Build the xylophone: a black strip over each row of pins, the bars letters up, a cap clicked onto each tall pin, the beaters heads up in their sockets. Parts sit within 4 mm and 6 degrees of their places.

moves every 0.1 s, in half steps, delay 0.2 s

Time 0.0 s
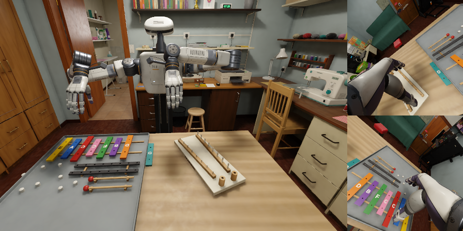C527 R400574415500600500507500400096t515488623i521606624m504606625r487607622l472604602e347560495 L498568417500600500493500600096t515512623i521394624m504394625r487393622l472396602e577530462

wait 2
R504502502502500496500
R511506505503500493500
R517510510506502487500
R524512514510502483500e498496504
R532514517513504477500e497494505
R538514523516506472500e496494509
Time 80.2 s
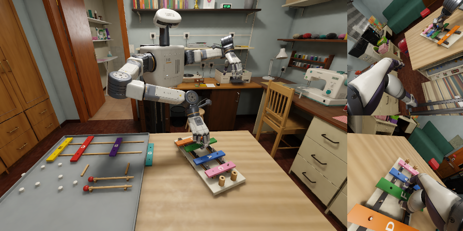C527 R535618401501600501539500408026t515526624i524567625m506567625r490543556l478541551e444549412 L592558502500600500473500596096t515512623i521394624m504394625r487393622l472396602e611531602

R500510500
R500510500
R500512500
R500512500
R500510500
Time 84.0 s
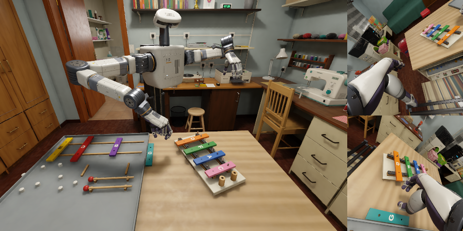C527 R484612406500600500600500494038t515521625i524573626m506574625r490541566l479539559e388539438 L592558502500600500473500596096t515512623i521394624m504394625r487393622l472396602e611531602

R480564504499486502500
R490552502
R499534502
hold
hold
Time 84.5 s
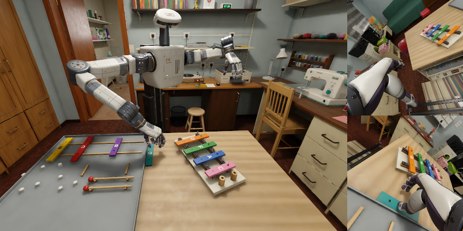C527 R478625407499600500600501506038t515521625i524573626m506574625r490541566l479539559e389540437 L592558502500600500473500596096t515512623i521394624m504394625r487393622l472396602e611531602

hold
R500510500501500498500
R501518498
R500522500
R500518500
R500514500
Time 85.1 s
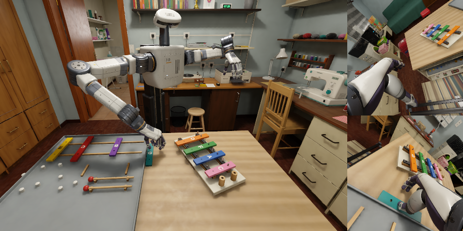C527 R478628407500600500600500506038t515521625i524573626m506574625r490541566l479539559e391540435 L592558502500600500473500596096t515512623i521394624m504394625r487393622l472396602e611531602

R500512500500498500500
R503512499
R506512501
R513512500
R521512501t499502500
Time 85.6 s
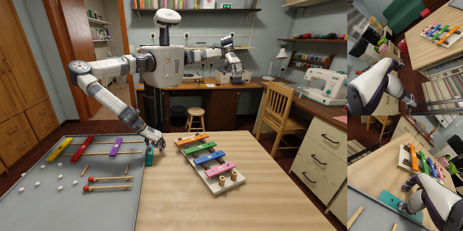C527 R479629407500600500600500507039t515520624i524573626m506574625r490541566l479539559e392541434 L592558503500600500473500596096t515512623i521394624m504394625r487393622l472396602e611531602

R528512502
R531512504t499509499
R532512502t499512499
R528510502t499514499
R519510502t500513499
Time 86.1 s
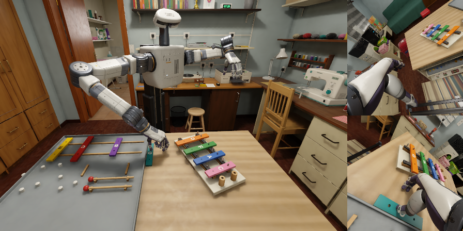C527 R483629407499600500600501507047t515512625i524573626m506574625r490541566l479539559e395542432 L592558503500600500473500596096t515512623i521394624m504394625r487393622l472396602e611531602

R512506503t500512499
R506492501t501500500
R499482502t501495501
R487480500
R475482497
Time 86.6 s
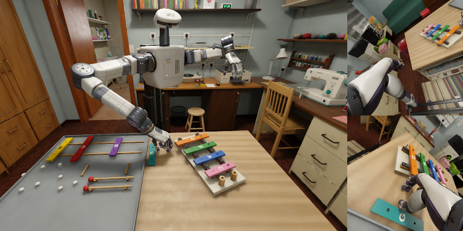C527 R487630408500600501600500507033t515525624i524573626m506574625r490541566l479539559e397542430 L592558502500600500473500596096t515512623i521394624m504394625r487393622l472396602e611531602

R469488496
R470494499
R479498499
R491500500
hold
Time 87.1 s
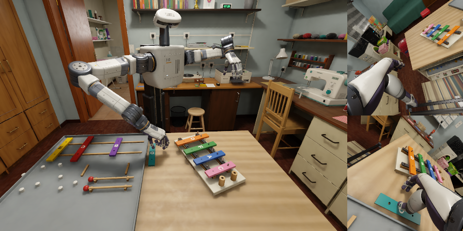C527 R481626407500600500600500507037t515521625i524573626m506574625r490541566l479539559e392541434 L592558502500600500473500596096t515512623i521394624m504394625r487393622l472396602e611531602

hold
hold
R489504499
R480508499500498500500
R476512500
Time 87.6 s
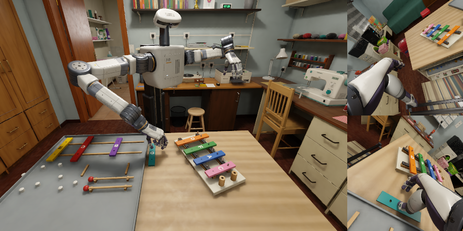C527 R480626407500600500600500507037t515521625i524573626m506574625r490541566l479539559e392541434 L592558502500600500473500596096t515512623i521394624m504394625r487393622l472396602e611531602

R482514500500498500500
R490514497
R496514498
R500510500
R500508500
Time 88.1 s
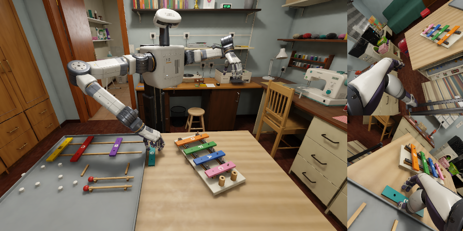C527 R477629407500600500600500508037t515521625i524573626m506574625r490541566l479539559e391540435 L592558502500600500473500596096t515512623i521394624m504394625r487393622l472396602e611531602

R502508501t500499500
R504510502
R508510502
R513510502
R517510501t500501500
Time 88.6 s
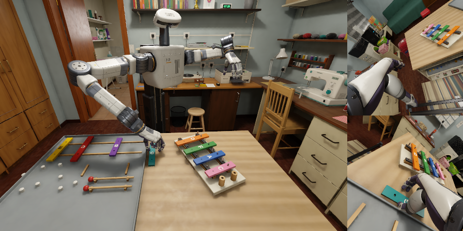C527 R477630407500600500600500508039t515519624i524573626m506574625r490541566l479539559e391541435 L592558502500600500473500596096t515512623i521394624m504394625r487393622l472396602e611531602

R519510502t500503500
R521510503t500506500
R523510502t500510500
R521510503t500512499
R517510501t501514499
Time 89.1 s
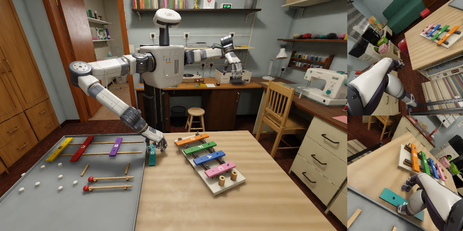C527 R480630407499600500600501508046t514512625i524573626m506574625r490541566l479539559e393541433 L592558503500600500473500596096t515512623i521394624m504394625r487393622l472396602e611531602

Rt501514499
Rt502513499
Rt502512499
hold
hold
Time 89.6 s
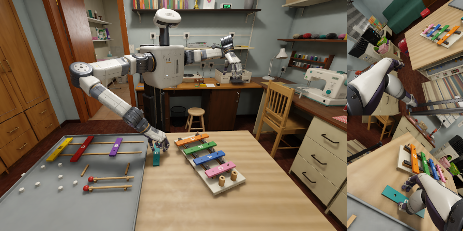C527 R483630407499600500600501508036t515522624i524573626m506574625r490541566l479539559e395542432 L592558502500600500473500596096t515512623i521394624m504394625r487393622l472396602e611531602

Rt501504500
R501506503t501502500
R498500499t501501500
R495494497t501500500
R490494497500502500500t501498501
R487496498t500497501
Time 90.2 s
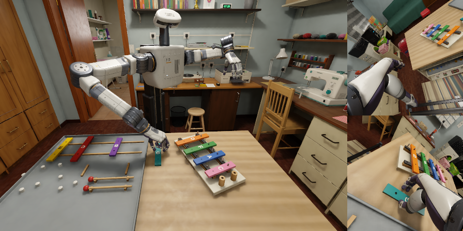C527 R483630407500600500600500508032t515526624i524573626m506574625r490541566l479539559e394542432 L592558502500600500473500596096t515512623i521394624m504394625r487393622l472396602e611531602

R491502500t500495501
R496508500t499496500
R498512499
R500512500t500506500i500494500m500493500
R500508500t500506500m500490500
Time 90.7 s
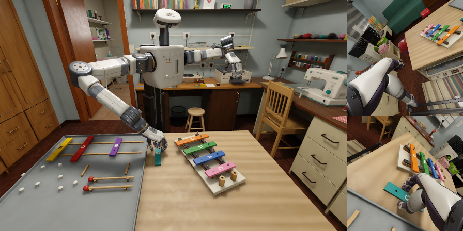C527 R481630407500600500600500507037t515522625i524573626m506574625r490541566l479539559e393541433 L592558502500600500473500596096t515512623i521394624m504394625r487393622l472396602e611531602

R500506500i500494500m500495500
Rt500501500
Rt500505499i499498499m500499499r500500499
Rt500510498i499496499m500496499r500500497l500500498
Rt501513497i499495499m500495498
